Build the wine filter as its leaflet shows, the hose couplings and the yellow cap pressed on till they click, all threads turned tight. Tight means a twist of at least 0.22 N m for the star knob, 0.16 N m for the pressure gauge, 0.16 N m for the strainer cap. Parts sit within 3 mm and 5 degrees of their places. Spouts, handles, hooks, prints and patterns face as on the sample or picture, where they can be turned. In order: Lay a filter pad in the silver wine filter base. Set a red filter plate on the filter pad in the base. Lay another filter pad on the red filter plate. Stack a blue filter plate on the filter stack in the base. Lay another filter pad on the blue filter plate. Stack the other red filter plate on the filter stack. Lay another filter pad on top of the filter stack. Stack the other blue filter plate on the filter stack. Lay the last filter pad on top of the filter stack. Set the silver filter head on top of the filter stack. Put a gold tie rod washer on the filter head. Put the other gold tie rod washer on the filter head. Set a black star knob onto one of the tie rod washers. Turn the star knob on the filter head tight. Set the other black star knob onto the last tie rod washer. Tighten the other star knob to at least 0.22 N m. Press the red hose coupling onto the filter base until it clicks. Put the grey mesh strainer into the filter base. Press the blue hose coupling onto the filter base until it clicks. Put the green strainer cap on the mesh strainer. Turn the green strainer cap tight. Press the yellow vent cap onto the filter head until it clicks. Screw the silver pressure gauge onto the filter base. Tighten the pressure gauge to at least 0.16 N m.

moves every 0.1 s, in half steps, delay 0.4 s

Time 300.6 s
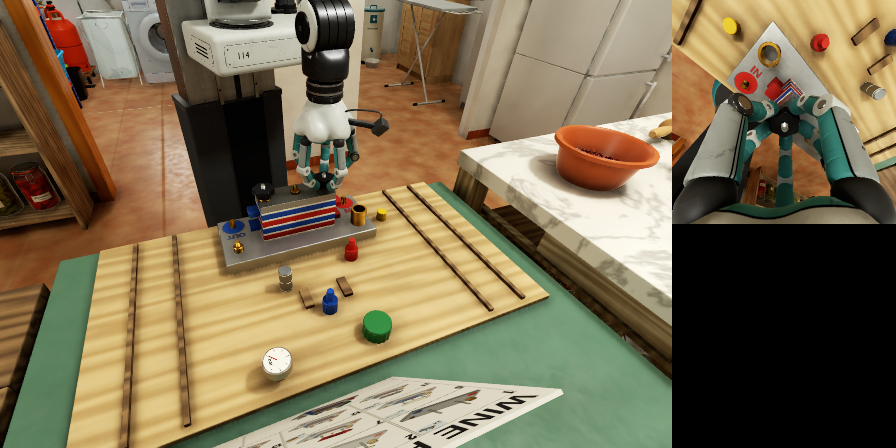C539 R497588392499600500402499479031t500476646i524492646m515519646r489520646l477495646e471438437

hold
hold
R500498502500508500500
R500498502500514500500
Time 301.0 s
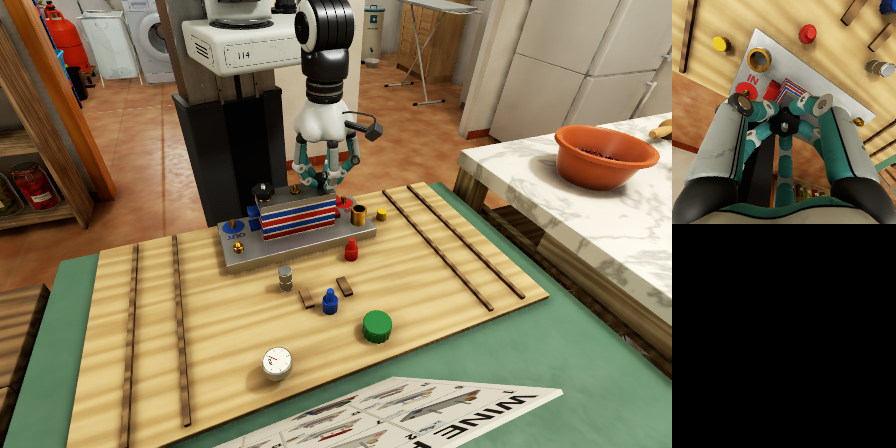C539 R497588392500600500400500500031t500476646i524492646m515519646r489520646l477495646e471438437

R498498502500514500500m486488491r503484493l516500492
R498498502500516500500
R500498500500520498500i486508492r503482491l516502492
R498498500500524498500
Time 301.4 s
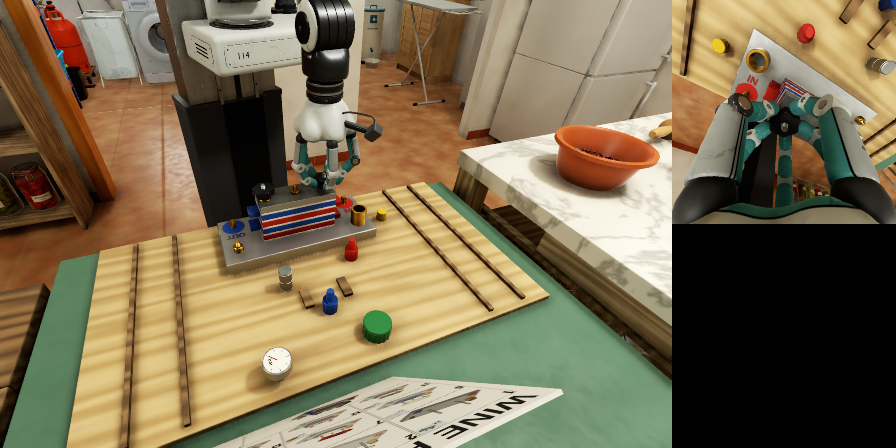C539 R497588392500600500400500503031t500476646i524492646m514519646r488520646l478493646e471438437

R498498500500526500500i486507493m484490491r501482492
R500498502500524500500
R500498502500516500500i487509493m482492491r499481493l516499492
R498498502i488509493l517497492
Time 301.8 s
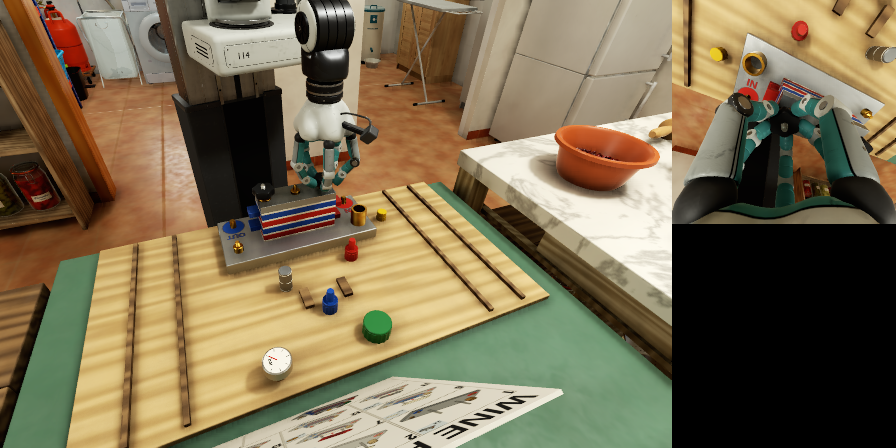C539 R497588392500600500401500515031t500476646i524494646m516518646r490520646l478494646e471438437

Rm481493492r498480493l516496494
hold
Rt500509496i491506495m489493494r502486494l512497495
Rt500503499i497503499m495498499r500495499l505499499
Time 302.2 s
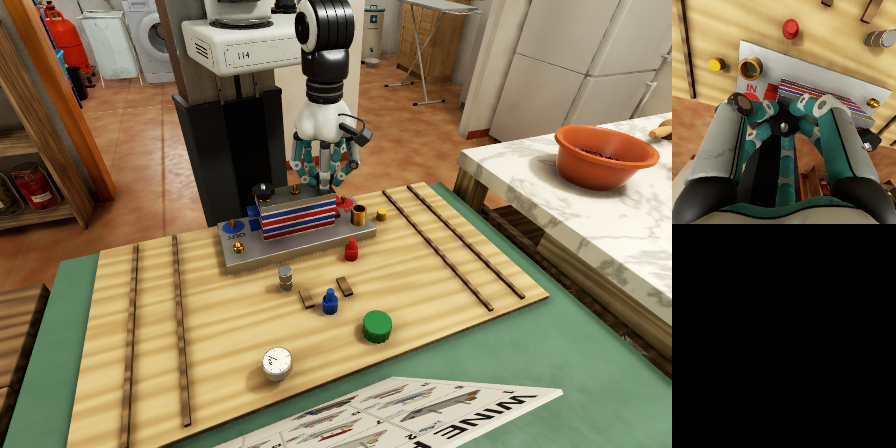C539 R497588392500600500404500526032t500476646i523493646m517517646r491522646l477496646e471438437

R500498504500500500500t500499500i501500500m501500500r500501500l500500499
Rm500501500r499500500
R498498502i500500499r498500499l499500499
R498496502500502500500t500499499i500500499m499501499
R498490502t500497500i502499500m500503499r497501500l497499500
R498474502500502500500t500496500i504499500m501504499r497503500l497499500
R498460500500500500500t500498500r498502500
